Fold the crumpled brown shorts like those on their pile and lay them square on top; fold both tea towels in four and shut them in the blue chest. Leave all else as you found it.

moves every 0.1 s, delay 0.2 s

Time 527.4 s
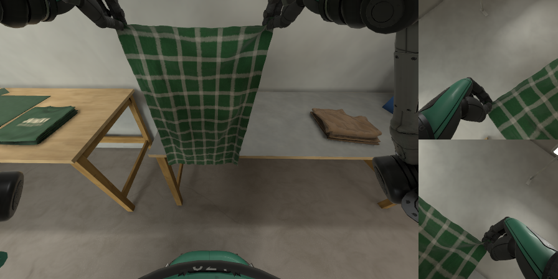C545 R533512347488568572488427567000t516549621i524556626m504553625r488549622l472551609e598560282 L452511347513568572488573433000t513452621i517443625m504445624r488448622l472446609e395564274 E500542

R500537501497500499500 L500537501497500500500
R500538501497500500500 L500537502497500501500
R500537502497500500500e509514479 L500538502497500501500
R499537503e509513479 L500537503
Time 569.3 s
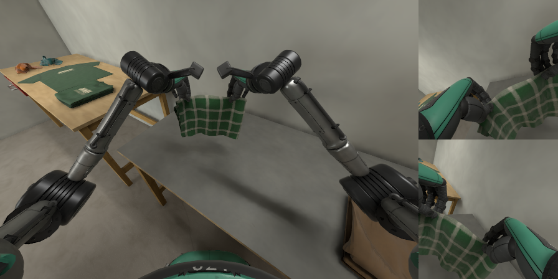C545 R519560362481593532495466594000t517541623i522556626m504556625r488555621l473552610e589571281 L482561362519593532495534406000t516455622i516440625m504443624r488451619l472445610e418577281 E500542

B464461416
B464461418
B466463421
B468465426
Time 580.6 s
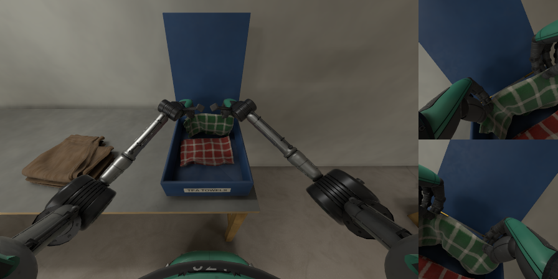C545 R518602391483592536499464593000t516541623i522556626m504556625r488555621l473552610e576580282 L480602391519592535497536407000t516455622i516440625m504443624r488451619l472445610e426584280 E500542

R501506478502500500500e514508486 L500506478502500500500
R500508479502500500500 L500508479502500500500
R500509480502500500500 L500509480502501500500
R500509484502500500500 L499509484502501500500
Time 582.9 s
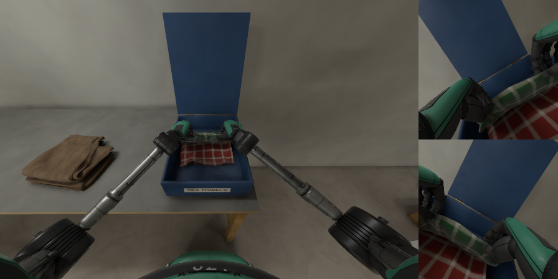C545 R517614370482589542498457590000t516541623i522556626m504556625r488555621l473552610e585591263 L479615370519589542497544410000t516455622i516440625m504443624r488451619l472445610e418595258 E500542

R501512488502500500500 L499512488502500500500e497504487
R501512487502500500500 L499512488e497504487
R501512488 L499513488501500500500e498504487
R501513488501500500500l500499500 L499513488501500500500e500504487
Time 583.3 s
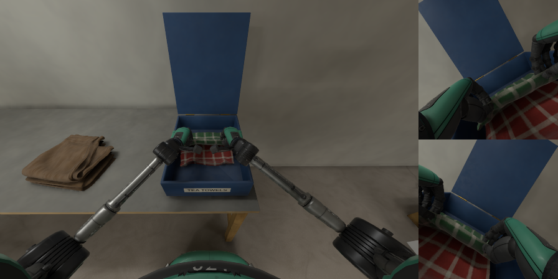C545 R517619365481587545497454589000t516541623i522556626m504556625r488555621l473552610e585594258 L479620365519587544496546411000t516455622i516440625m504443624r488451619l472445610e417597253 E500542

R501513488 L499512488e500504487
R501512488 L499512489e500503488
R501509491 L499510491e500503490
R501507494 L499507493e500502493
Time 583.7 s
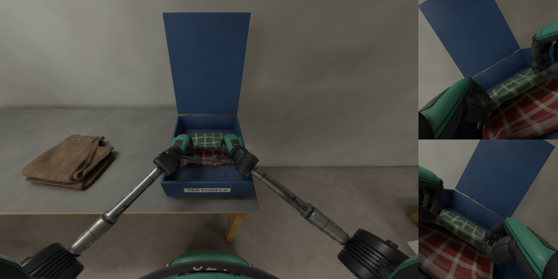C545 R517625360481587546497453588000t516541623i522556626m504556625r488555621l473551610e586596253 L479625360519587545496547412000t516455622i516440625m504443624r488451619l472445610e417599247 E500542

R501504497 L499504496e500501496
Le500500499
hold
hold
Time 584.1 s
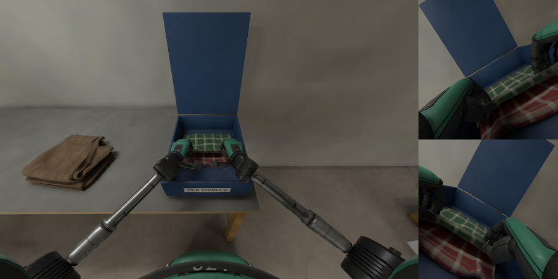C545 R517627358481587546497453588000t516541623i522556626m504556625r488555621l473551610e586596251 L479627358520587545496547412000t516455622i516440625m504443624r488451619l472445610e417599245 E500542

hold
R501501499 L499501499
R501503497499500500500 L499502497499499500500
R501504495497500500500 L499504495498499500500
R501505494496501500500 L499505494497500500500
R501505494496501499500 L499506494496500501500
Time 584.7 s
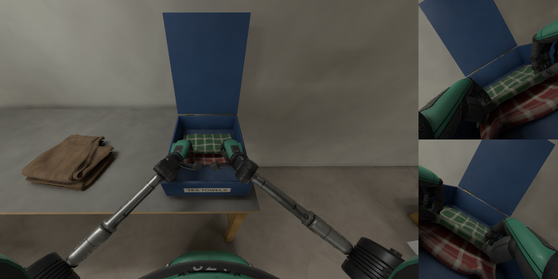C545 R517628356481588544497455589000t516541623i522556626m504556625r488555621l473551610e586596251 L479628357519587544497546411000t516455622i516440625m504443624r488451620l472445610e417600244 E500542

R500506493496500499500 L499506494495500501500
R501505495496500500500 L499505495495500500500
R501504496497500500500 L499503496497500500500
R501501498498500500500
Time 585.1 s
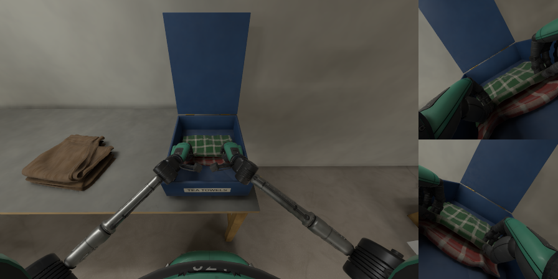C545 R517631354481590540497459591000t516541623i522556626m504556625r488555621l473551610e587596251 L479631354519590539496540409000t516455622i516440625m504443624r488451620l472445610e416599244 E500542

hold
hold
hold
Rt504531484i497479490r500498499l500501500 Lt503474485i503521492
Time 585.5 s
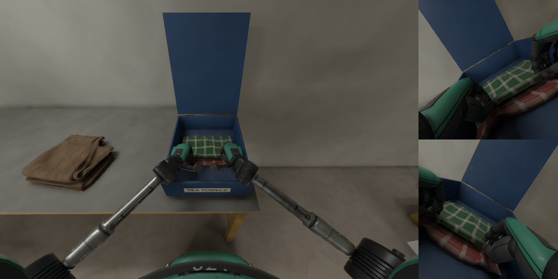C545 R517631353481591538497461592000t516541623i522556626m504556625r488555621l473551610e587596251 L479631353519590538496540408000t516455622i516440625m504443624r488450620l472445610e416599244 E500542

Rt501517493i498489495m500497498r500501500l500505500 Lt501488494i503514495m500504498r500495501l500497500
Rt500499500i498500498m500502500r500505501l498509500 Lt499505501i504504499m500498500r500490502l500494500
Rt499493501i499504499m500504500r500506501l500507500 L499499500t499511502i503499500m500497501r500490502
Rt499491502i499504500m500504501r500505500l500506499 Lt497512502i503498500m500497501r500492501l501495500
Rt499492502l501504500 Lt498510502i502497501r500497500
Rt500495500i500504500m500503500r500503500l500506500 L501499500t499506501i502497500m500497500r500497500l500496500
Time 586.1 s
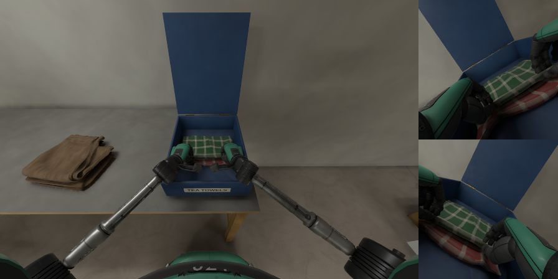C545 R517631353481591538497461592010t515535624i521559625m504560625r488561622l472560609e587596251 L478631353519591538496540408009t516464624i520441625m504440625r488440622l472439610e416599244 E500542

Rt500498500m500502500l500504500 Lt500502500i500498500
R500498500m500501500
L500499500
R500499500t500498500i500502500m500502500r500502500l500503500 Lt500502500i500497500m500498500r500497500l500497500
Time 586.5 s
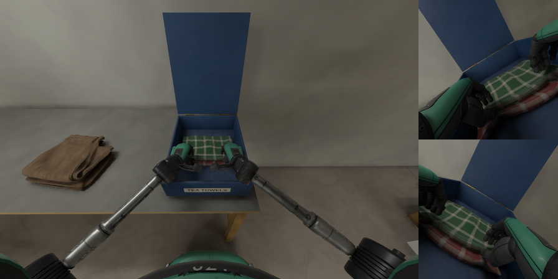C545 R517631353481591538497461592018t515531625i521563625m504563625r488563622l472565609e587596251 L478631353519591538496539408017t515469624i521438625m504437625r488437622l472435610e416599244 E500542

hold
R499499499l500502500 L500499500i500498500m500498500r500498500
hold
Rt500498500i500502500m500502500r500502500l500502500 Lt500502500i500498500m500497500r500498500l500498500
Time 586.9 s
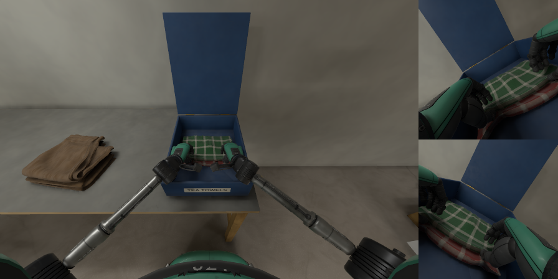C545 R517631353481591538497461592021t515529625i521565625m504565625r488565622l472567609e587596251 L478631353519590538496539408021t515471624i521435625m504436625r488435622l472432610e416599244 E500542

L500499499
Rm500502500 Lt500502500
hold
R500499500t500497500i500503500m500503500r500503500l500503500 Lt500503500i500498500m500498500r500498500l500498500
L500499500
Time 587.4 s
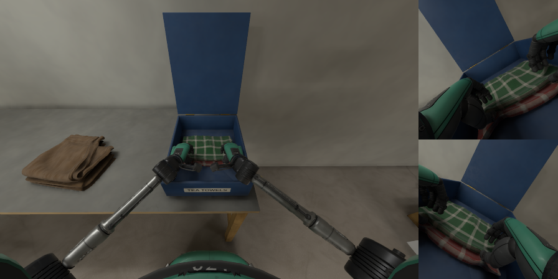C545 R517631353481591538497461592025t515527625i521567625m504567625r488567622l472569609e587596251 L478631353519590538496540408025t515473624i521433625m504433625r488433622l472431610e416599244 E500542

Rl500502500 Li500498500r500498500
R501499500
Rt501498500i500502500m500502500r500502500l500502500 Lt501503500i500497500m500498500r500497500l500497500
R500499499 L500499500
Lm500498500
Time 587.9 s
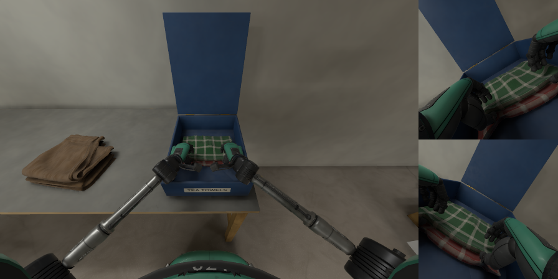C545 R517630353481591538497461592030t514524625i521569625m504569625r488570622l472572609e587596251 L478630353519590538496540408029t514475624i521431625m504431625r488430622l472429610e416599244 E500542

Rt500499500
R500499500
hold
R500498500 L500498499
R500495499 L500495498
R500493498e504497502 L500493497
